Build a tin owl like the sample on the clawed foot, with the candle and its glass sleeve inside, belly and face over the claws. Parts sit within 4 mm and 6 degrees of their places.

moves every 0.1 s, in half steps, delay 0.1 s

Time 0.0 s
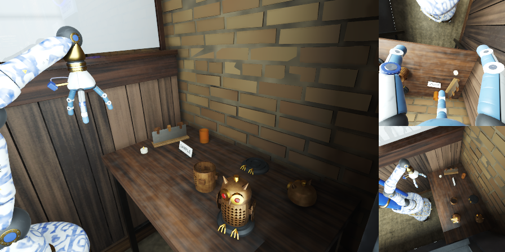C523 R402560434499600499472501596142t500418647i571541647m429541647e363538375

hold
R500498500
R500490500e500490500
R500480500e500480500
R500470500e498470498
R500464500e498462498
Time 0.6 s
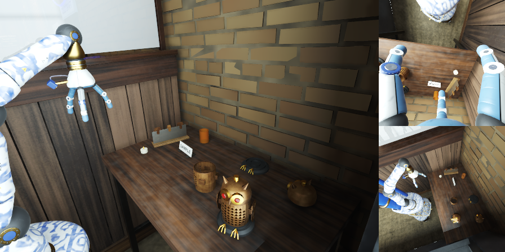C523 R402557434499600499472501596142t500418647i571541647m429541647e363535375

R500456500e500456500
R500446498e504456504
R500446500e504456504
R500450500e502456502
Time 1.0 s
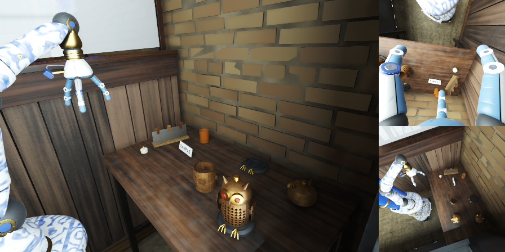C523 R402547433500600499472500596142t500418647i571541647m429541647e364526376

R500452500e500454498
R500452500e500454500
R500454500e500454500
R500454500e500454500
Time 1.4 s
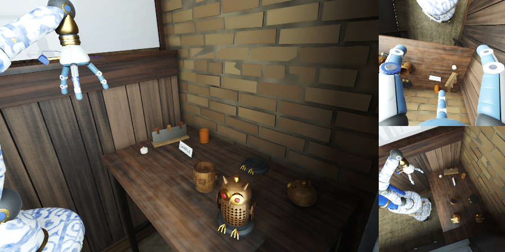C523 R402537434500600499472500596142t500418647i571541647m429541647e364516376

R500452498e500454500
R500452500e500454500
R500452500e500454500
R500450500e500454500
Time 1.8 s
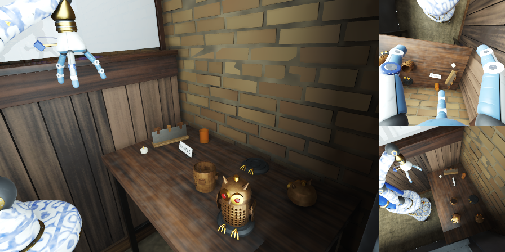C523 R402527434499600499472500596142t500418647i571541647m429541647e364506376

R500450500e498454500
R500452500e500454500
R502454500e500454500
R502452500e500454500
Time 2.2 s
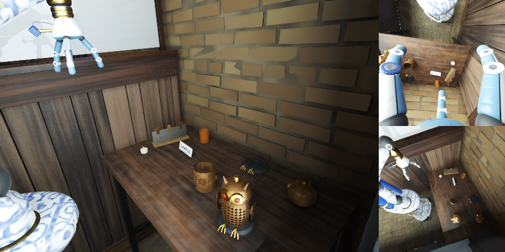C523 R402517434500600499472500596142t500418647i571541647m429541647e364496376

R500452500e500454500
R498452500e498454498
R500452498e498454498
R500452498e500454498
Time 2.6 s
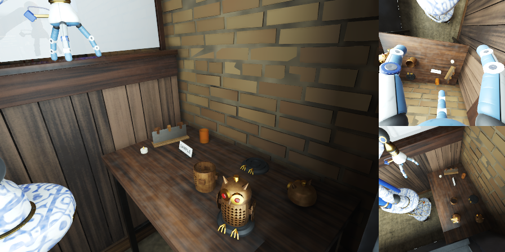C523 R402507434500600499472500596142t500418647i571541647m429541647e364486376

R500452500e500454500
R500456500e500454500
R500462500e496456498
R500472500e494462496
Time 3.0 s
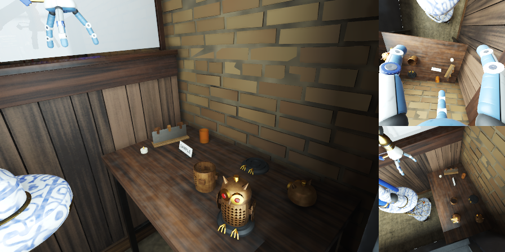C523 R402498433499600499472501596142t500418647i571541647m429541647e364477376

R500482500e496476496
hold
hold
hold
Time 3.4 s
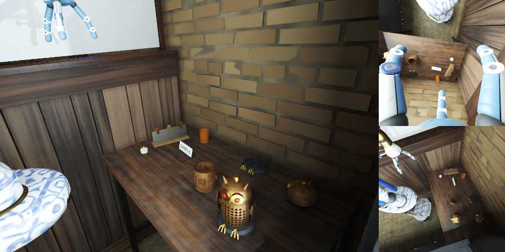C523 R402495434499600499472501596142t500418647i571541647m429541647e363473375

B501500500
B505501500
B511501500
B517502500
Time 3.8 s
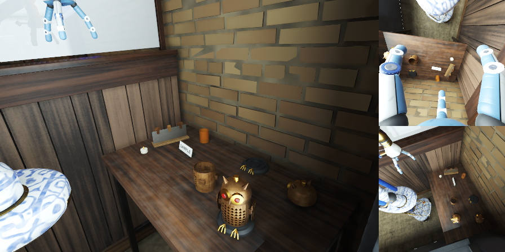C523 R403495434500600499472500596142t500418647i571541647m429541647e365473376

B523503501
B529504501
B533504501
B537504500
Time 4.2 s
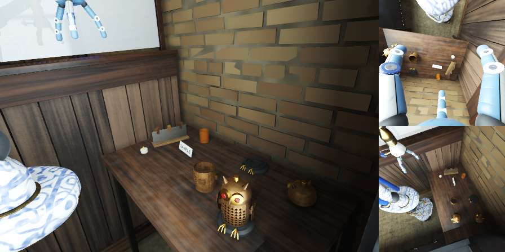C523 R412495438500600499472501596142t500418647i571541647m429541647e376473381

B541505500
B545506501
B548506501
B549506501
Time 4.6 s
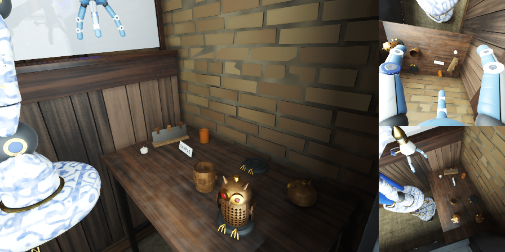C523 R429495445500600499471501596142t500418647i571541647m429541647e392473388

B550506501
B550506501
B549506501
B548506501
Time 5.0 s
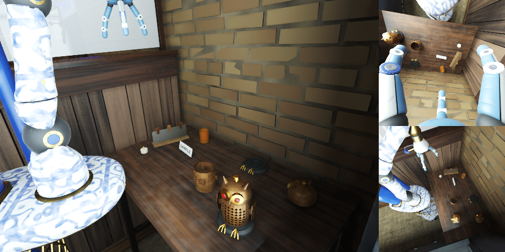C523 R448495454499600499471501596142t500418647i571541647m429541647e411473396

B546505501
B543505501
B539505501
B535504500
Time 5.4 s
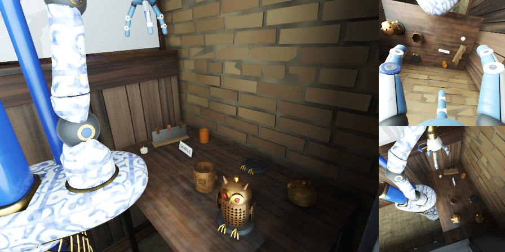C523 R465495461499600499471501596142t500418647i571541647m429541647e428473404

B530504500
B525503500
R498498500 B520502501
B514501501
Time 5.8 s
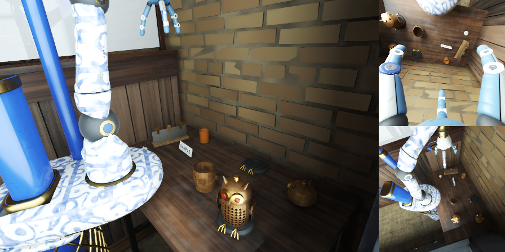C523 R475495466499600499471501596142t500418647i571541647m429541647e438474408

B507501500
hold
hold
hold
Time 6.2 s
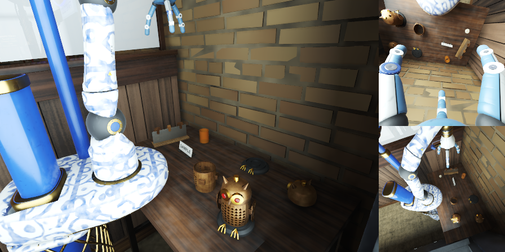C523 R478495467499600499471501596142t500418647i571541647m429541647e440474409

hold
hold
hold
R494514504t500505500i495497500m505497500
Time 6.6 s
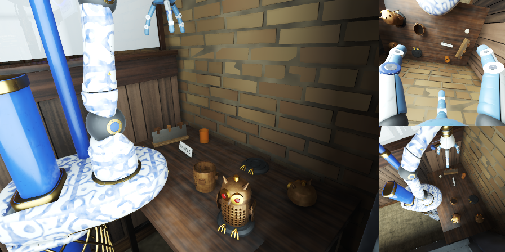C523 R478495467499600499471501596142t500418647i571541647m429541647e440474409

R485532509t500511500i491495500m509495500
R475552516500502500500t500511500i490494500m510494500
R466570523t500509499i491495499m509495499
R460586529500504500500t500507500i491495500m509495500
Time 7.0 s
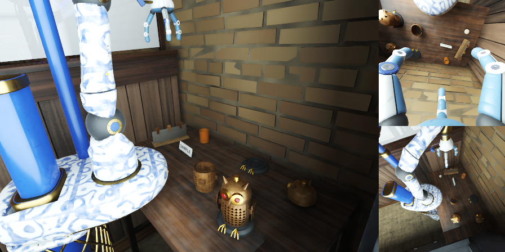C523 R473505470499600499472501596122t500431647i559534647m441534647e436473405

R455596531502508500500t500505500i490495500m510494500
R453600532502510500500t500506500i490494500m510494500
R451600532502510500500t500507500i490494500m510494500
R453600532502508500500t500508500i490494500m510494500
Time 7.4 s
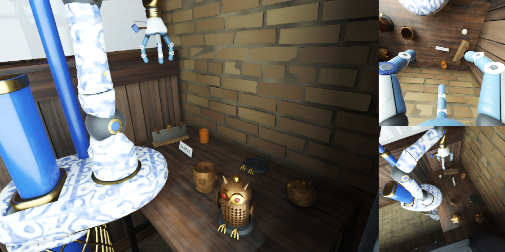C523 R463526477500600499478501597098t500439647i548528647m452527647e432472402

R453600532502508500500t500508500i490494500m510494500
R453600532502510500500t500508500i496497500m504498500
R453600532502510500500t500508500i496498500m504498500
R453600532502510500500t500509500i496498500m503498500
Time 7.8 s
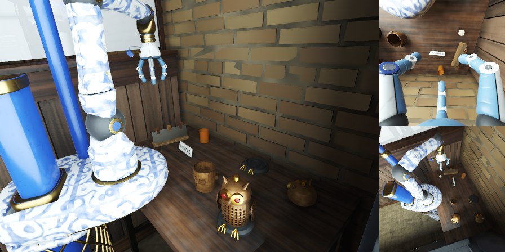C523 R453547483500600499484501599079t500449647i540523647m460523647e433473405

R451600532502508500500t500505500i499500500m501500500
R453602532502508500500t500508499i488493498m512493498
R453602532502510500500t500502500i499499500m502499500
R453602534502510502500t500504499i495497499m505497499
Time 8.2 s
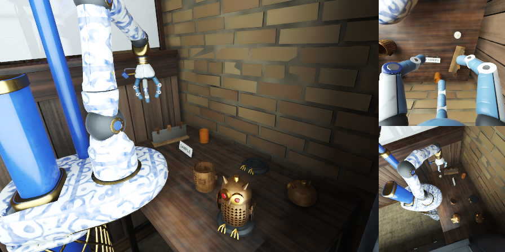C523 R444568489500600499491501600062t500457646i532519646m468519646e437474414

R453600534502510502500t500501500i504502500m496502500
R453602532502510500500i503502500m497502500
R453602532502508500500
R457604531504508500500
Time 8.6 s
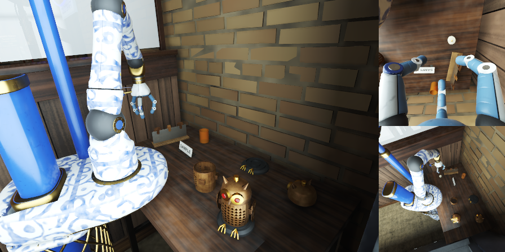C523 R434590496500600499497501600067t500458646i536521646m465521646e441480430

R464608527504510500500
R470610522502510500500
R474610520502508500500
R483602515
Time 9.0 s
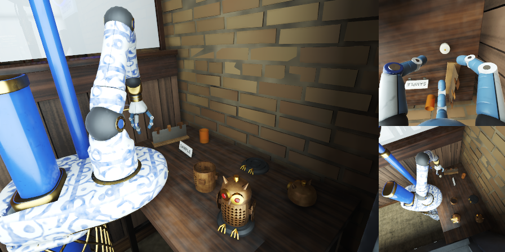C523 R427612500500600499504501600067t500458646i536521646m464521646e441489447

R489590509502504500500
R496568506
R498544504
R502522502
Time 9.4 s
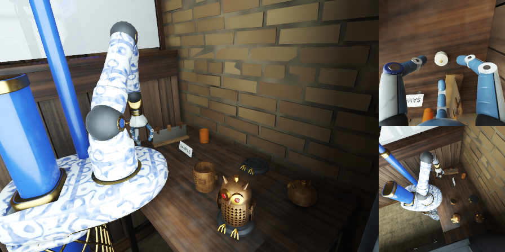C523 R425627501500600499506501600067t500458646i536521646m464521646e439497457

hold
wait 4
R500498500
hold
hold
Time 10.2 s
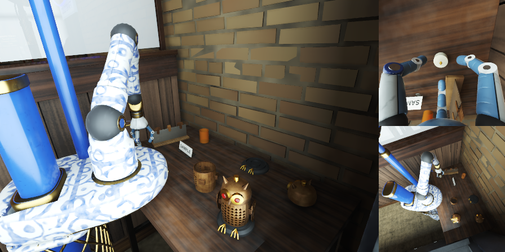C523 R425628501500600500505500600067t500458646i536521646m464521646e439498457

hold
R502510498t500504500i496498500m504498500
R504522498
R506534498502500500500t500504500i496498500m504498500
R504540498t500504500i496498500m504497500
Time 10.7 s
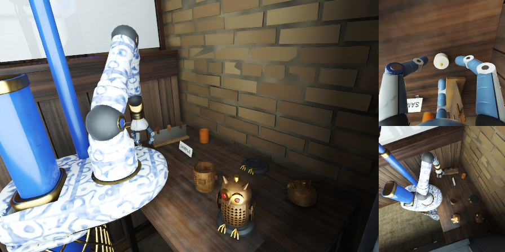C523 R426632501500600500506500600060t500462646i533519646m467519646e439500459

R502536498t500504500i496498500m504497500
R502526498t500504500i496498500
R500514500t500504500i496497500m504498500
Rt500504500i496497500m504498500
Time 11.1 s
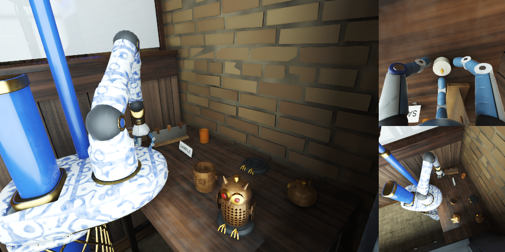C523 R426638501500600501506499600050t500467646i528517646m472516646e439503462

Rt500504500m504498500
Rt500504500i496498500m504498500
Rt500504500i496498500m504498500
Rt500504500i496498500m504498500
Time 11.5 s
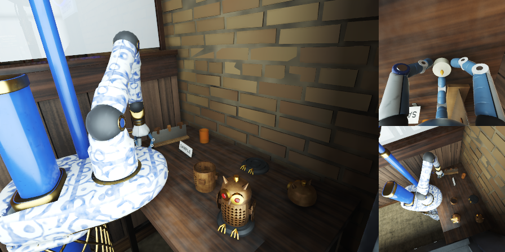C523 R426638501500600501506499600039t500472646i524514646m476514646e438503462

Rt500504500i496498500m504498500
Rt500504500i496498500m503498500
Rt500501500i499499500m501499500
Rt500503499i495497498m505497498
Rt500506497i491494496m509494496
Rt500508497i489494495m511493495
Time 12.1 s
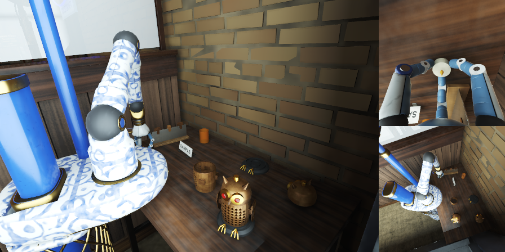C523 R426638501500600501506499600034t500475647i521513647m479512646e439503462

Rt500508497
Rm510495496
R500496500i491494496
R500484500
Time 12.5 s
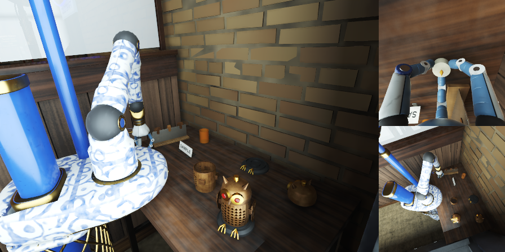C523 R426638501500600501506499600032t500475646i521512646m479512646e439503462

R500468498
R500444498
R506426496
R537428487
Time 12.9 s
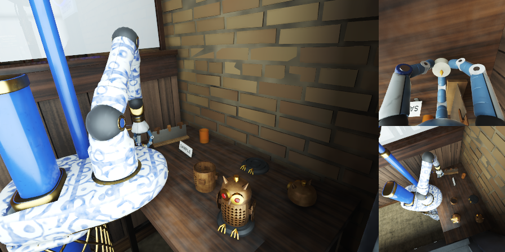C523 R426629501500600501506499600032t500475646i521512646m480512646e440497456

R568444473
R591468465498500500500
R601488462
R605498462
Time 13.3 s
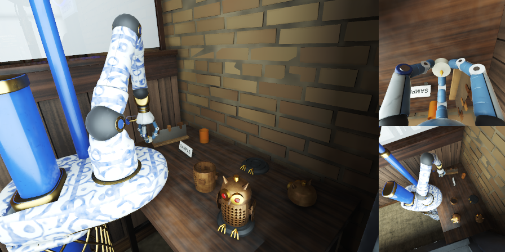C523 R441620495500600501505499600032t500475646i521512646m480512646e449490446

R607500460
R606500458
R605500460
R605500460
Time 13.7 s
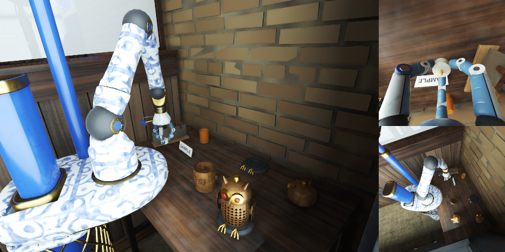C523 R463619488500600501505499600032t500475646i521512646m480512646e460489439

R605500460498500498500
R605500460i490495496m509494496
R605500460
R605500460
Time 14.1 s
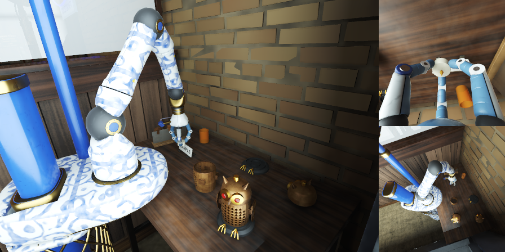C523 R484620480500600500505500600032t500475646i521512646m479512646e470491433

R605498460
R605500460
R605502460
R605504460
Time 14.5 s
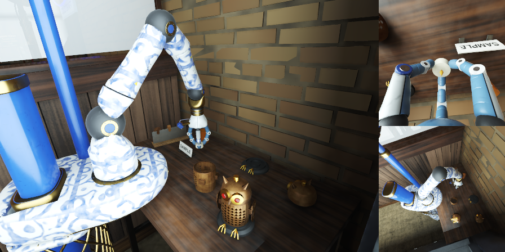C523 R506620472500600501505499600032t500475646i521512646m479512646e481494426

R603504460498500498500
R603506460
R603506460
R606506458
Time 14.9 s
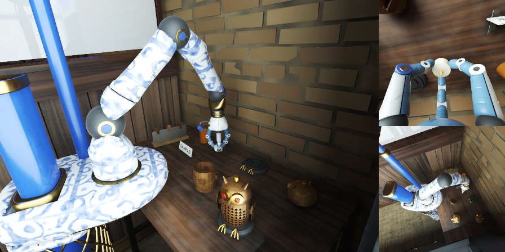C523 R528621463500600500505500600032t500475646i521512646m479512646e490501420

R603504460
R603506460
R601508462
R589518465
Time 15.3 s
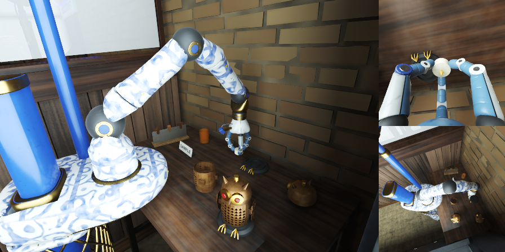C523 R550622455500600500505500600032t500475646i521512646m479512646e500511415

R572526473
R545530485
R521528494
R506518498
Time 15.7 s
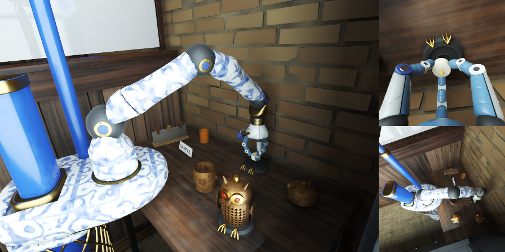C523 R563628451500600500505500600032t500475646i521512646m479512646e505520414

hold
hold
hold
hold
hold
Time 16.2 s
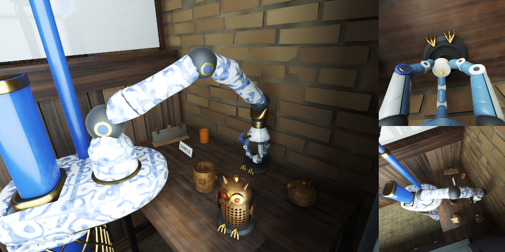C523 R563629450500600500505500600032t500475646i521512646m479512646e506520414

R498502502498500502500
R496504506
R495506508498500504500
R495506508
R497508508500500504500
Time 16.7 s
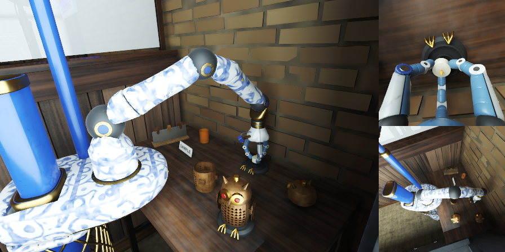C523 R562630451498600499505502600032t500475646i521512646m479512646e506522416

R497508508
R498508506
R498510502
R500510500
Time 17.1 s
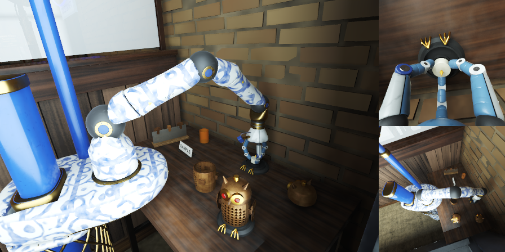C523 R562632453497600498505502600032t500475646i521512646m479512646e507524417

R500510500
R500510500
R500510500
R500498500
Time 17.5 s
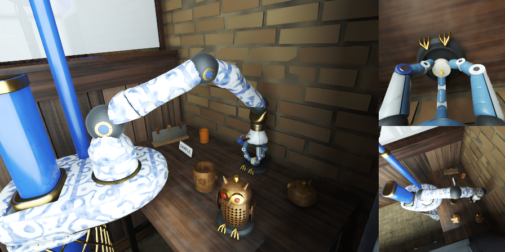C523 R562634453497600499505502600032t500475646i521512646m480512646e507525417

hold
hold
Ri491494496
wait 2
R500498498498500500500t500506497i493496497m507496497
